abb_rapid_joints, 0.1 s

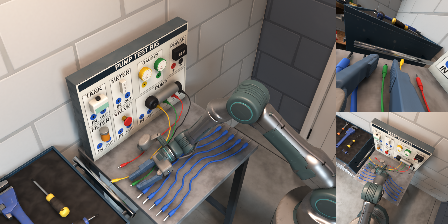R joints -16 49 104 107 62 20, 595 384 905, 19 94 -30, 98 -16 10, 33. Torso joints 134. Base. Camera -77 804 2057, 53 -47 -71, -67 -75 0
MoveAbsJ [-16.3,49.1,104.1,107.2,62.5,20.4], vmax, fine, tool0;
g_MoveTo 33.4;
Set_torso [134.3];
Set_base [0.0,0.0,0.0];

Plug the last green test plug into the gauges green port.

MoveAbsJ [-16.7,49.3,104.3,107.6,62.5,19.8], vmax, fine, tool0;
g_MoveTo 17.4;
Set_base [0.2,0.1,0.0];
